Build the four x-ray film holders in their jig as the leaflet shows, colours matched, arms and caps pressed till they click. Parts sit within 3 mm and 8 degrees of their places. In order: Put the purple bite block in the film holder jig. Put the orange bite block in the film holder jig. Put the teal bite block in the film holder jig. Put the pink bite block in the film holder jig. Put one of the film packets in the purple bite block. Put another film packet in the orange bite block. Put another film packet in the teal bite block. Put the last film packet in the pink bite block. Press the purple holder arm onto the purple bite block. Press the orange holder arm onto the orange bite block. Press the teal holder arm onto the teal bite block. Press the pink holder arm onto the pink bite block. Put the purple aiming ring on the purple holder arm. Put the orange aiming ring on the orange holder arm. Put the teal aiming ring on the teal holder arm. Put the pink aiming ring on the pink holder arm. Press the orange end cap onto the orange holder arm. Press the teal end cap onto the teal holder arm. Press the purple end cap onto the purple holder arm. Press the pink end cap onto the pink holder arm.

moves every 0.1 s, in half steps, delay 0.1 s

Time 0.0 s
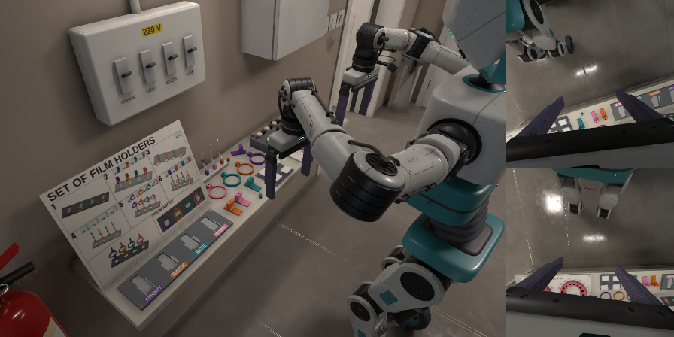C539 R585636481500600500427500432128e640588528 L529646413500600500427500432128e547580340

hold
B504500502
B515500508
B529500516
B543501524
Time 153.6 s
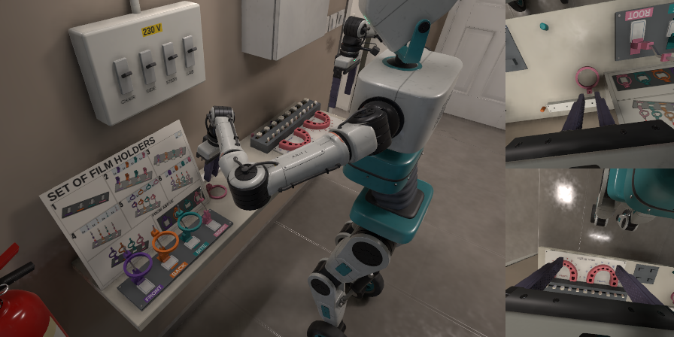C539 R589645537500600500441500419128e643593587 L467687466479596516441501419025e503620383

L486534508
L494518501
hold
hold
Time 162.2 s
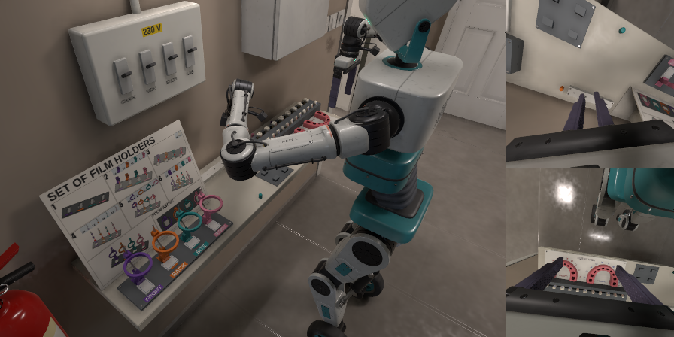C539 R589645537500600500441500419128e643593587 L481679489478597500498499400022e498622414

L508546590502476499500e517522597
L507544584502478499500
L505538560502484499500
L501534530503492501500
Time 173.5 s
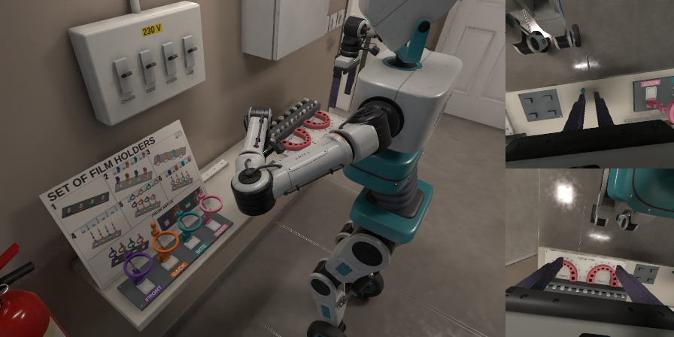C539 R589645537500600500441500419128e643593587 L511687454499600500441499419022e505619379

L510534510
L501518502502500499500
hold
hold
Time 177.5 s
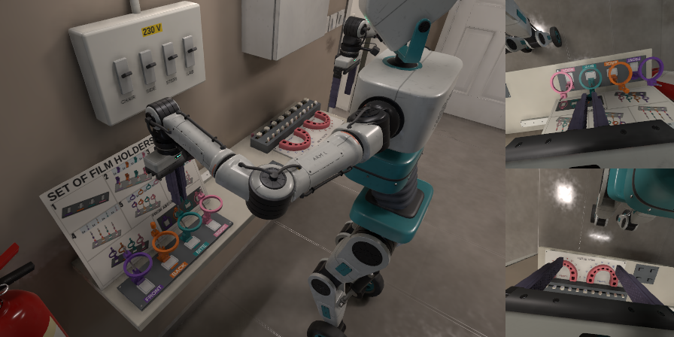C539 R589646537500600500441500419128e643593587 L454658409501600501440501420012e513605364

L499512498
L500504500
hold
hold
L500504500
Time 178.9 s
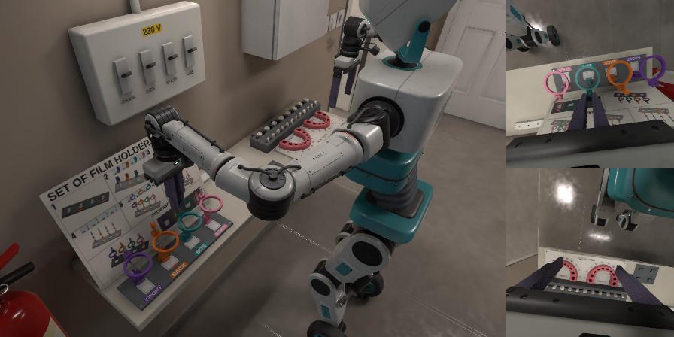C539 R589645537500600500441500419128e643593587 L454663409500600500440500420012e513606363

L500518500498500501500
hold
hold
L502512499
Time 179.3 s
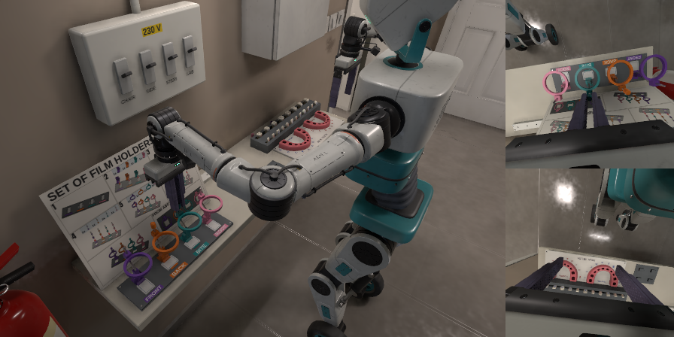C539 R590646537500600500441500419128e643593587 L454663409499600500440499420012e513606363

L502506499
L499500498
L499496498
L500496500
hold
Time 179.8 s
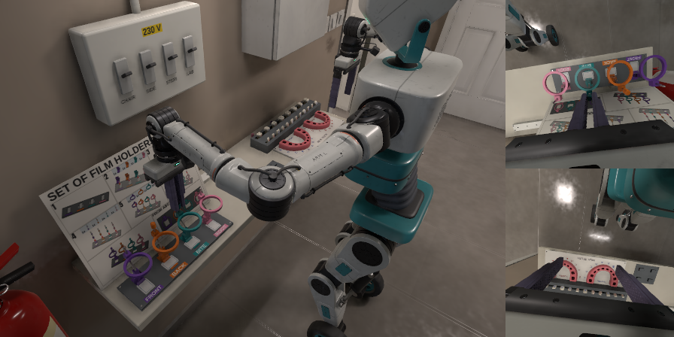C539 R589645537500600500441500419128e643593587 L454663409499600500440499420012e513606363

hold
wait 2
L500502500500500500510
hold
L500502500
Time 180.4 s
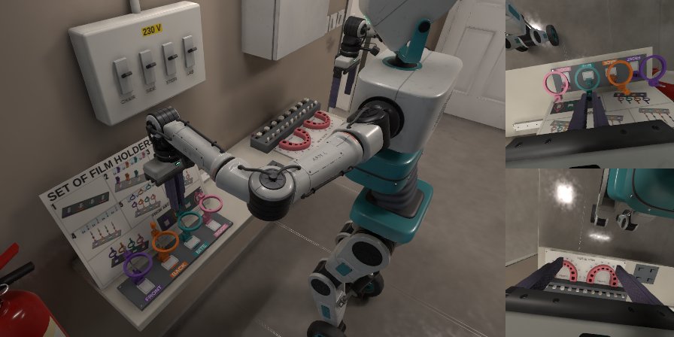C539 R589645537500600500441500419128e643593587 L454663409499600500440499420022e513606363

hold
L500498500
L500486500
L502472503
L516458519502500503500
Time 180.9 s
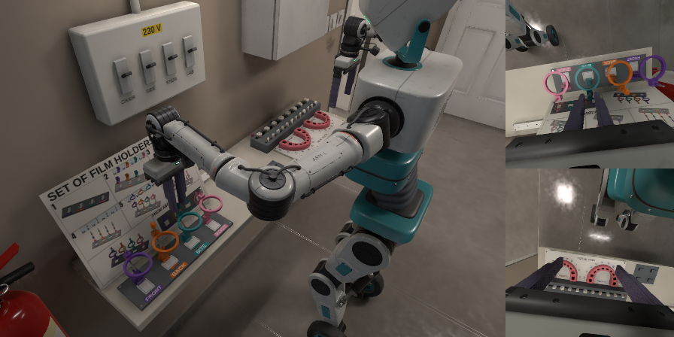C539 R589645537500600500441500419128e643593587 L454661409499600500440499420022e513606363

L533456536505500504500
L551474556506500506500
L565498571507500508500
L572514576507500508500
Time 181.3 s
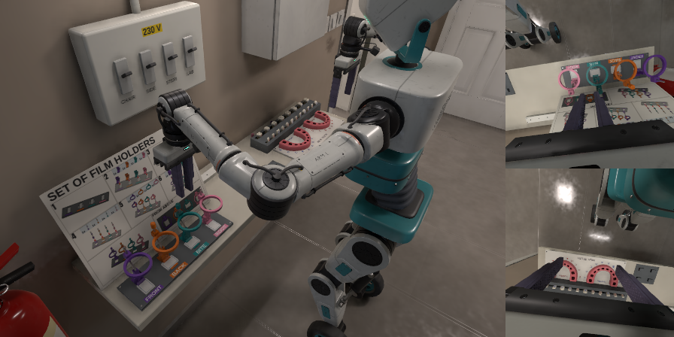C539 R589645537500600500441500419128e643593587 L462654418495600503440499420022e515605361

L573518578507500508500
L572520581508500507500
L572522581508500507500
L574522580507500505500
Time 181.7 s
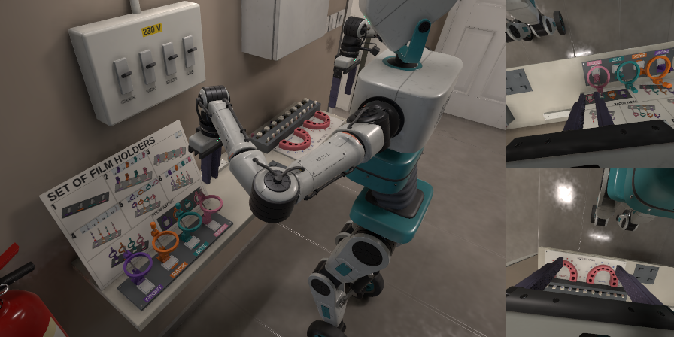C539 R589645537500600500441500419128e643593587 L476658433489599507440499420022e514606361

L573522578507500505500e475508533
L569520575508500507500e474510538
L563516568507500508500
L547514549505500504500
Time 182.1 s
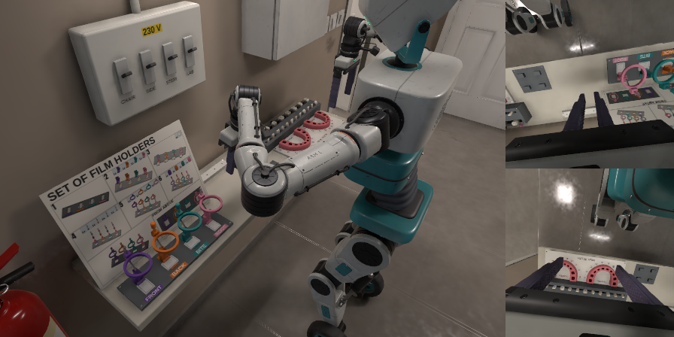C539 R589645537500600500441500419128e643594587 L493662452482598513441499420022e508609371

L528508532
L514504515503500501500
hold
hold
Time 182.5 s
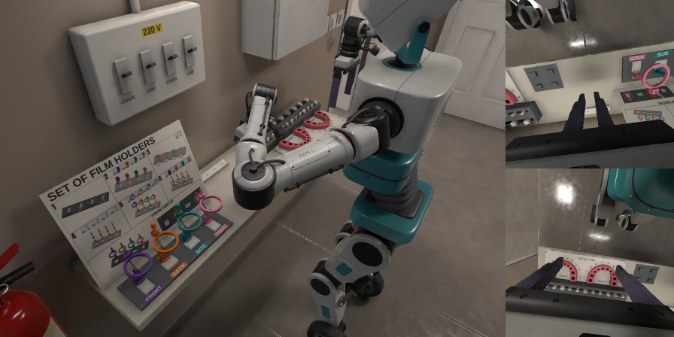C539 R589645537500600500441500419128e643593587 L499664458480597514441500419022e506611374

hold
B499500499
B499500490
B500500475
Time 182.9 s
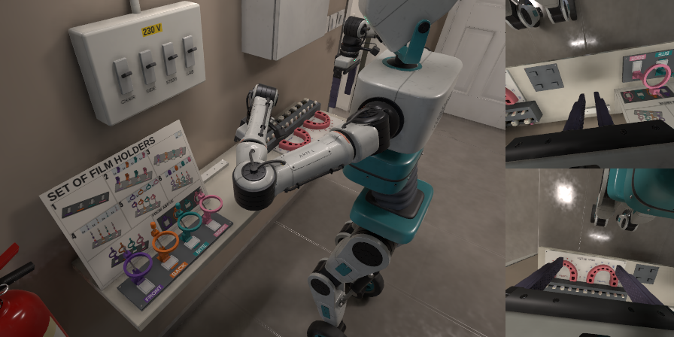C539 R590645537500600500441500419128e645594587 L499664458480597515440500420022e505611375

R501500502 B501500458
L500500504 B500500445
R503500501 B500500437
B500500435
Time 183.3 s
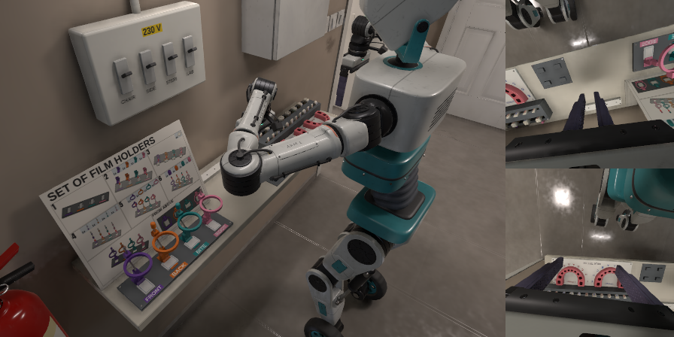C539 R601645540500600500430500428128e665594581 L501664475483597517430500429022e494611394

B500500439
B500500449
B500500463
B500500480
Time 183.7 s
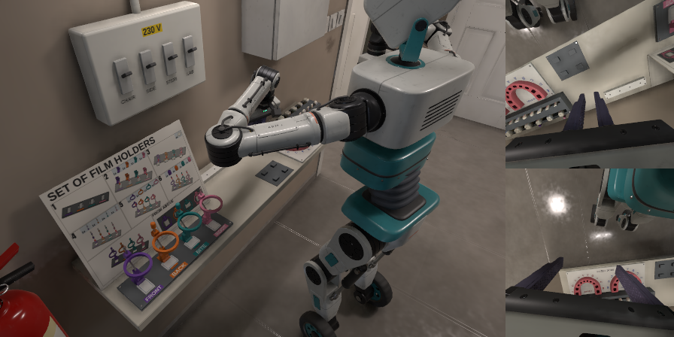C539 R617645542500600500419500441128e685594572 L506664495486597520419500442022e486611415

R497500499 L499500498
L498500497
hold
hold
